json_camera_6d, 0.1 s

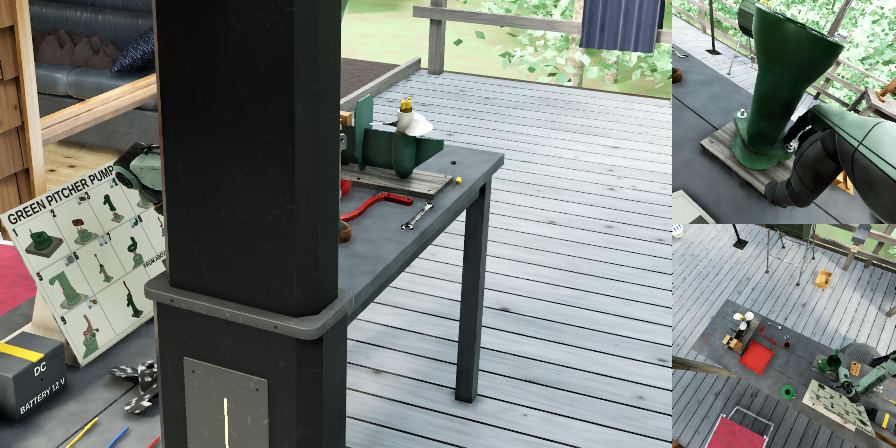R -226 82 2112, 5 80 59, 97 11 -24, 48, tips 20 11 148, 22 103 148, 8 52 89, -13 48 80. Base. Camera 1761, 1 -92 -38
{"arm": {"position": [-0.226, 0.082, 2.112], "rotation": [0.256, -0.584, 0.770, 0.965, 0.113, -0.236], "gripper": 0.048, "thumb": [0.020, 0.011, 0.148], "index": [0.022, 0.103, 0.148], "middle": [0.008, 0.052, 0.089], "ring": [-0.013, 0.048, 0.080]}, "base": [0.000, 0.000, 0.000]}

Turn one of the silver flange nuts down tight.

{"arm": {"position": [-0.230, 0.087, 2.103], "rotation": [0.263, -0.581, 0.770, 0.963, 0.115, -0.243], "gripper": 0.046, "thumb": [0.020, 0.011, 0.147], "index": [0.019, 0.101, 0.148], "middle": [0.007, 0.052, 0.089], "ring": [-0.013, 0.048, 0.080]}, "base": [0.000, 0.000, 0.001]}
